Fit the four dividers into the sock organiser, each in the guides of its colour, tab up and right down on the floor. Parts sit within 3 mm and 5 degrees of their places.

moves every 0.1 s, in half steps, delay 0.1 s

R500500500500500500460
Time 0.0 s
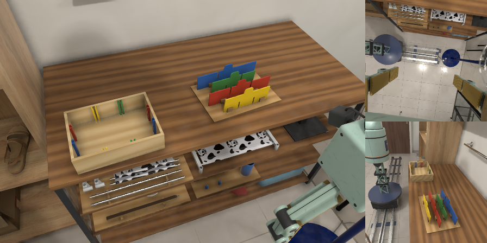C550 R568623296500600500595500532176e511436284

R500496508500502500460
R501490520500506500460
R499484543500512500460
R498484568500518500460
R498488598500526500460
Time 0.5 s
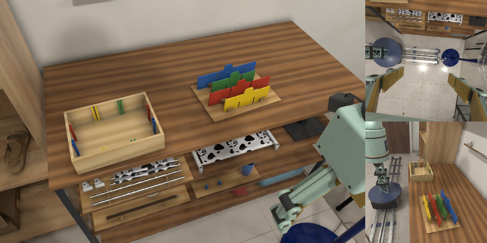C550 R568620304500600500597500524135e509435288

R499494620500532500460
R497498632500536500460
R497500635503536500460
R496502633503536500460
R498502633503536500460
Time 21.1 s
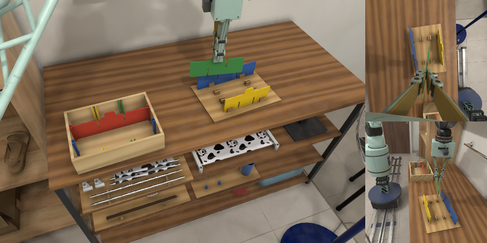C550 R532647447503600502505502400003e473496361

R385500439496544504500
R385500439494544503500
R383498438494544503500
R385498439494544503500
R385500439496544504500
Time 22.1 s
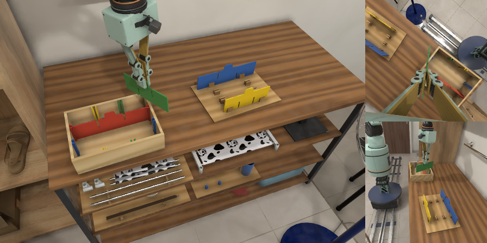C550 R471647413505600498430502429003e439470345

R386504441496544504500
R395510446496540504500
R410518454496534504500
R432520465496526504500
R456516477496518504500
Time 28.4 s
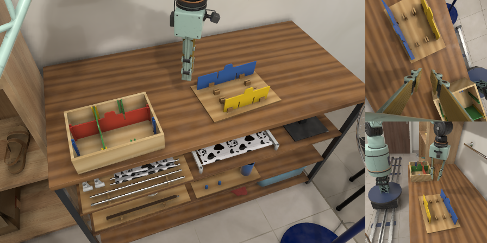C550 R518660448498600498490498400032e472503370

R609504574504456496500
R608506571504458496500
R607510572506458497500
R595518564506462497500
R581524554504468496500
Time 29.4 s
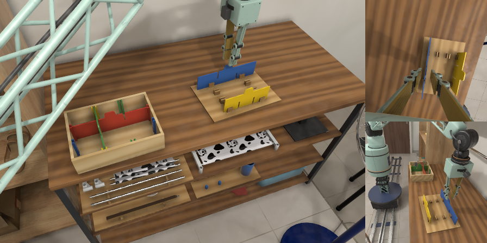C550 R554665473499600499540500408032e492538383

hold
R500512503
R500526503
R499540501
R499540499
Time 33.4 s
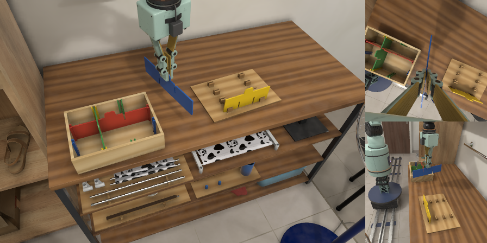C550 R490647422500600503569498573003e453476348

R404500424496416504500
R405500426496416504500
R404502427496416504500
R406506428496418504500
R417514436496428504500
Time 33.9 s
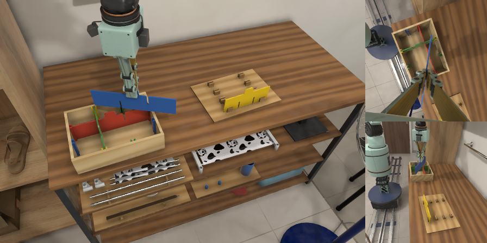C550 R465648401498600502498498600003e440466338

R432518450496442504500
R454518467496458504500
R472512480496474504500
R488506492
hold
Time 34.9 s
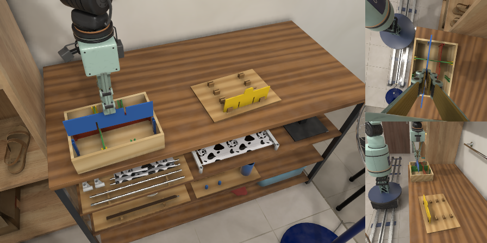C550 R454654392495600498465500594003e437467340

R501524501
R504518501
R506514503
R504512501
R500514500
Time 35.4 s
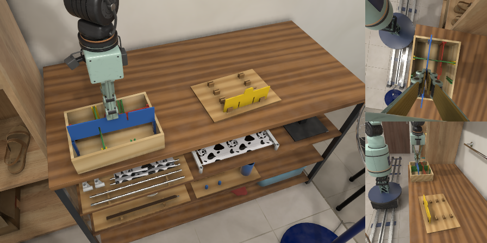C550 R454659393495600497465500594003e440470344

R497520500501500496500
R494526500503498494500
R496532499500500494500
R497536497500500497500
R499536499501500499500
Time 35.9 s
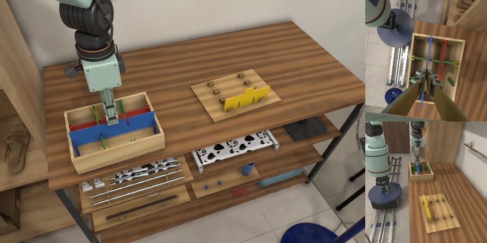C550 R454667392499600498464501593003e439473350

R499536499
R499536499
R500530500
R499520499
R500512500
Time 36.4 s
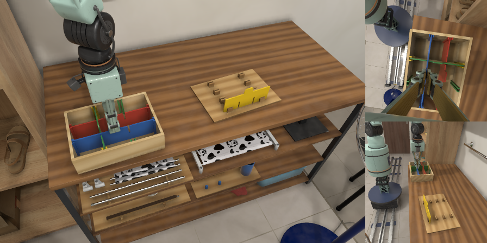C550 R453675392499600499464501593003e442479357

hold
hold
R500500500500500500500
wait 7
R500500500500500500526
hold
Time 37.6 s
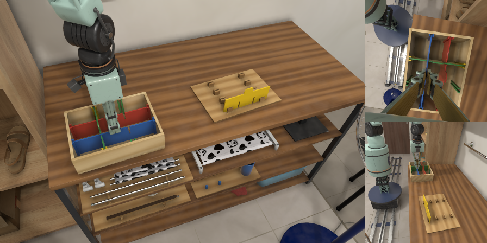C550 R453675392499600499464500593004e442479357

hold
hold
hold
R500494500
R500484500
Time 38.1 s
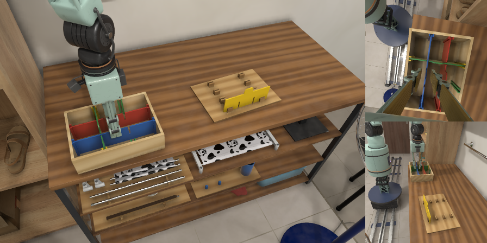C550 R453675392499600499464500593032e441479356

R500462500
R501442501
R513438504
R530452511
R556472524
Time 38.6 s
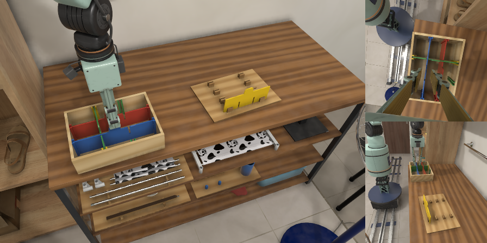C550 R456662393499600500464500593032e439471346

R581490533
R601500537499498499500
R613502542
R620500546
R624502547
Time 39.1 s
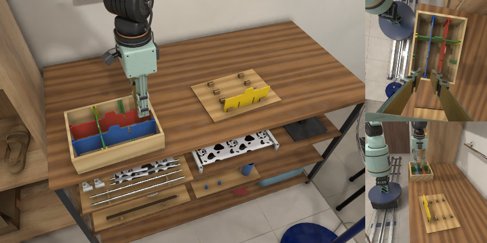C550 R482660404498600499463501593032e454477348

R624502547503498497500
R623502546
R623502546
R623502549
R623502549501498496500
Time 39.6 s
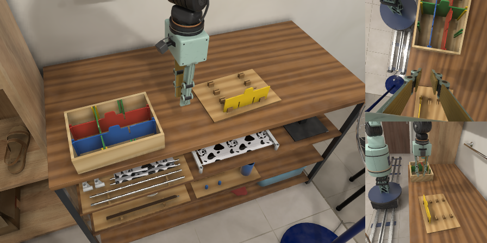C550 R515660417497600499462500593032e472488353

R623502546
R623502546503498494500
R624502547
R621504547
R621508547
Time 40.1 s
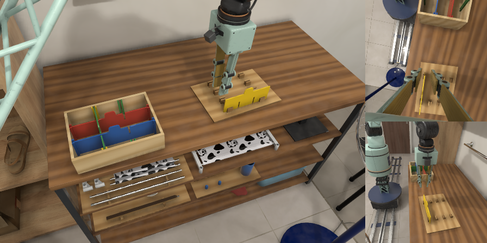C550 R547660429497600498461501592032e489504358

R610516542
R594524536503498494500
R567524528
R545518519
R523510510
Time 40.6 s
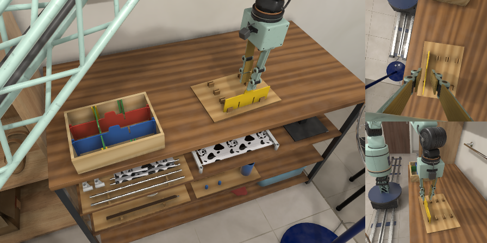C550 R568665437498600498460501592032e501520364

R509504505504500496500
hold
hold
R499502501
R499512501
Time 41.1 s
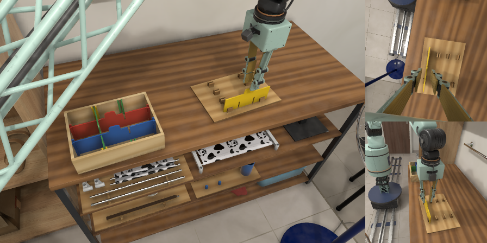C550 R569665438500600500460500592032e501520363

R499524501
R500536500
R500540500
R501536501
R500526500
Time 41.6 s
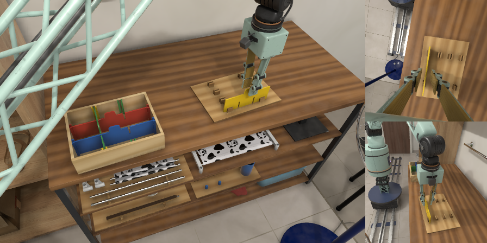C550 R569674438500600499460500592032e503525365

R500510500
hold
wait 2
R500500500500500500468
hold
hold
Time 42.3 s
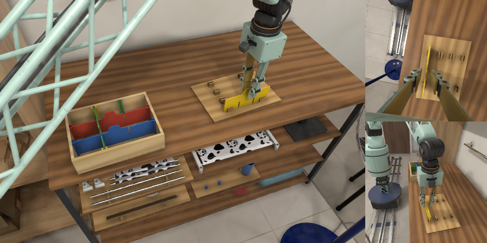C550 R569675438500600500460500592031e503525366

hold
hold
hold
R500494500
R500482500
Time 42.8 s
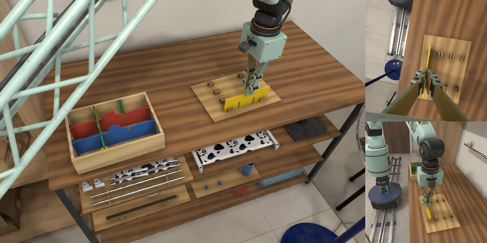C550 R569675438500600500460500592003e503525366

R500456500
R500428500
R500408500
R500404500
R491416498499504501500
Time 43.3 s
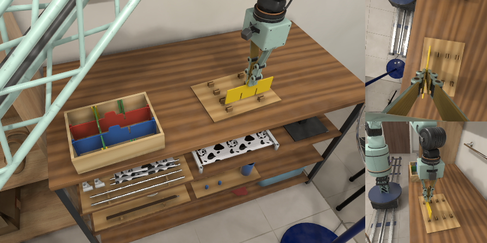C550 R569659438501600500460500592003e499515361

R477438493499510501500
R453464487500520500500
R428486478500530500500
R405496471499540499500
R385500466497548500500
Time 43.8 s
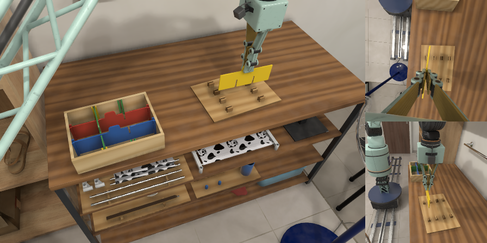C550 R558647435501600501477499597003e488501356

R372498463497554500500
R369498460499554501500
R369498460497554503500
R369498460496554504500
R371500461496556504500
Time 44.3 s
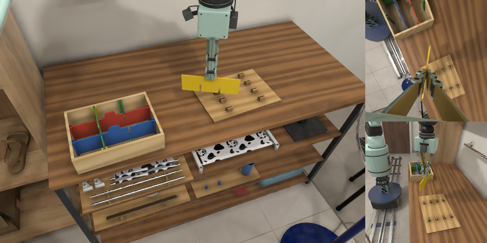C550 R524647424504600501526498596003e468484350

R371500461497556503500
R371500461497554503500
R371498461496554504500
R371502461496554504500
R372504463496554504500
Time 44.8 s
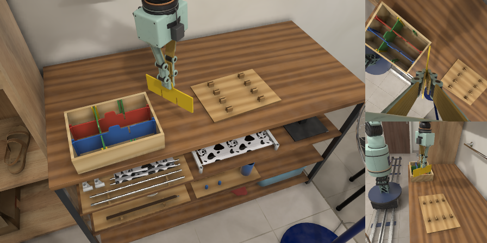C550 R490647414505600499570498571003e449473345

R381510465496550504500
R398516470496544504500
R422520479496534504500
R448516486497522506500
R474510493499512504500
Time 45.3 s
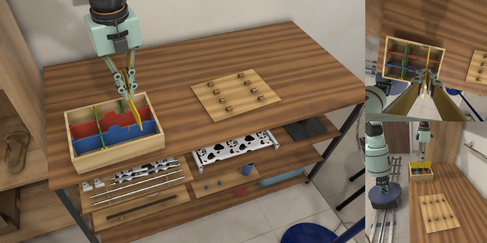C550 R463651405504600495592498539003e437470345

R491504498
hold
hold
hold
hold
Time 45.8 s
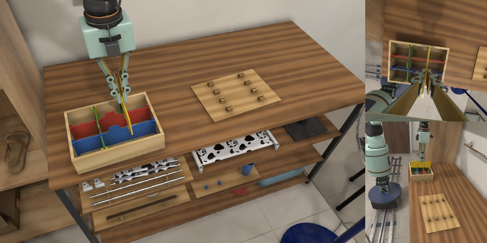C550 R461651404502600495593500536003e437470345

R499512501
R499524501
R500528500
R500524500
R500518503
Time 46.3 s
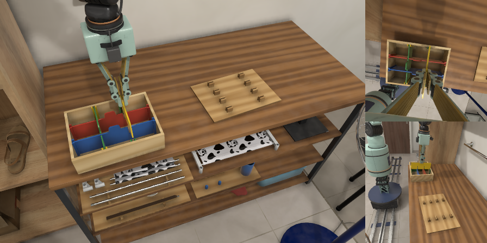C550 R461657405502600495593500536003e438473349

R497514506
R499512504
R499516501
R501522499506500503500
R503526494509500505500
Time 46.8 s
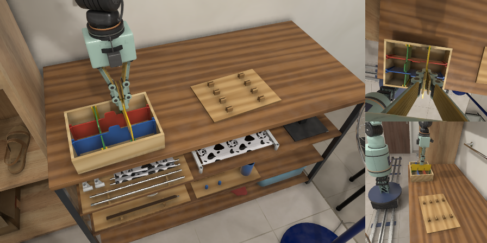C550 R461661405502600496593500536003e440475352

R503530494507500504500
R501534496504500501500
R500538497503500500500
R501538499
R501536501
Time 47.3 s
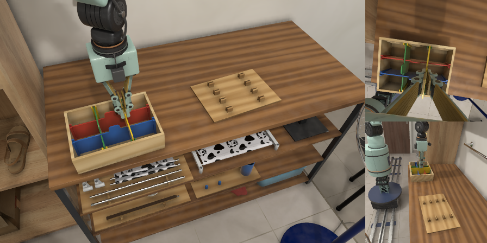C550 R461671404500600500593500536003e444479356

R501528499
R499520499
R500512500
hold
hold
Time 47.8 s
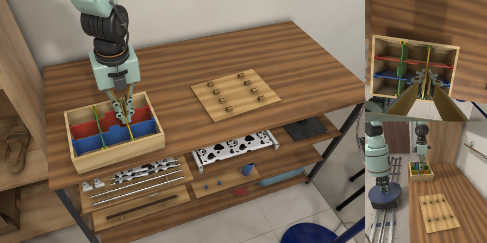C550 R461675404500600500593500536003e445482360

R500500500
hold
hold
hold
R500500500500500500526
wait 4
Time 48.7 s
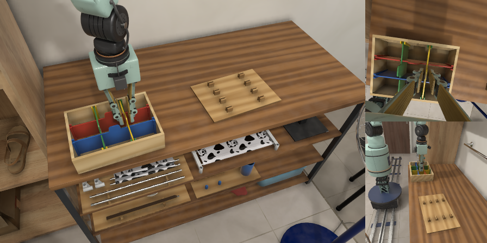C550 R461675404500600500593500536032e445482360

hold
R500496500
R500486500
R499466499
R499440499
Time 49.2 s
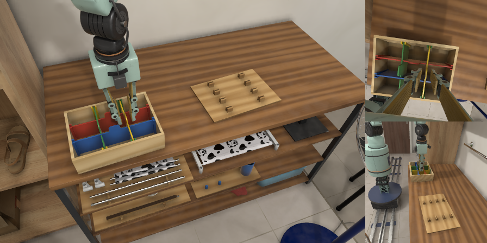C550 R461672404500600500593500536032e444480357

R498418493499500501500
R493404481
R488404468
R482414454
R482434451
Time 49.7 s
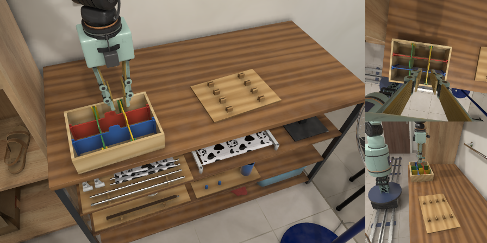C550 R459648398500600501593500536032e436465336

R485462463
R493484481
R498496493
hold
hold
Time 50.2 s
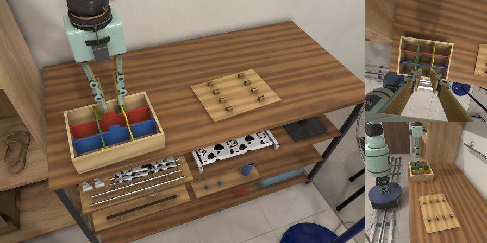C550 R457643392500600500593500536032e434461329

hold
hold
R503508508
R507516519
R513532536
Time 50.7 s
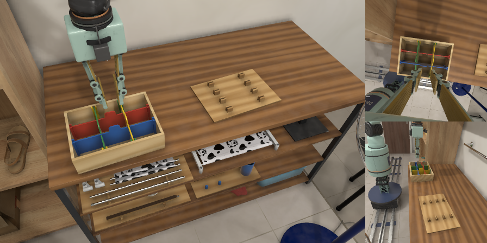C550 R458645394499600500593501536032e435462332

R517544547
R517560547
R512568535501500499500
R507564517
R502552507
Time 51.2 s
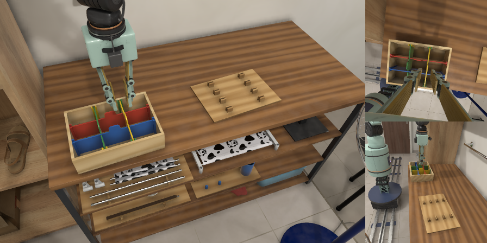C550 R461660404499600498593501536032e441473349

R501534501
R500522500
hold
hold
hold
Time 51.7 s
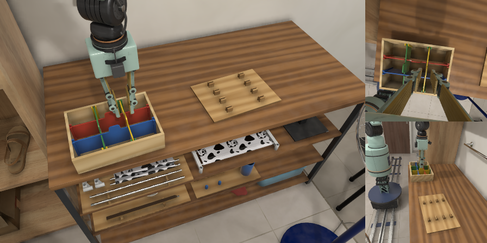C550 R461665404500600500593500536032e442476353

R501512499
R501526499
R500540500
R500542500
R500536500
